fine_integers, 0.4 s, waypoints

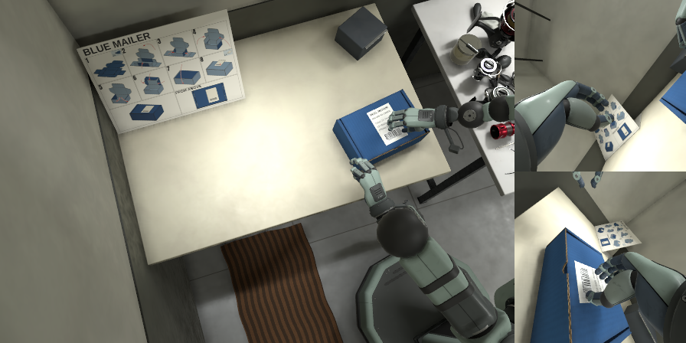R 592 -17 102, 22 26 -94, 59 73 34, 32, tips 9 18 104, 18 63 105, 3 64 105, -11 64 102. L 545 183 184, 82 7 -56, -57 10 -82, 14, tips 13 -26 105, 20 -52 105, 6 -53 105, -8 -34 55. Base. Camera 373 571 1291, 25 -13 -96, -49 -87 -1
59244,-1702,10170,9958,28118,4825,3248,930,1822,10375,1756,6298,10510,305,6362,10530,-1054,6395,10222,54508,18309,18407,-15502,16591,-7450,1419,1276,-2594,10458,1955,-5249,10488,564,-5297,10513,-839,-3389,5518,0,0,0

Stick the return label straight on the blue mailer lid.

59348,312,10229,9970,28177,4818,3717,1641,1315,10516,1756,6336,10490,307,6322,10593,-1055,6379,10219,54650,18384,18300,-15516,16603,-7442,1423,1235,-2517,10463,1953,-5221,10488,567,-5304,10511,-841,-3400,5467,-5,-3,3
